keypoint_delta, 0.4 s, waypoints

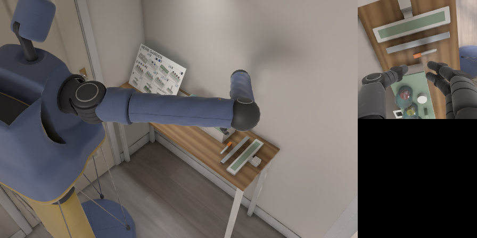R 297 1297 1178, 0 100 1, -87 0 -49, 45, tips 0 -34 177, 15 33 178, -15 32 178. Base. Camera 1441, 0 72 69, 100 0 0

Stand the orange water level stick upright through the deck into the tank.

R507586492488500522513501479t500500500i500500500m500500500 B500500500
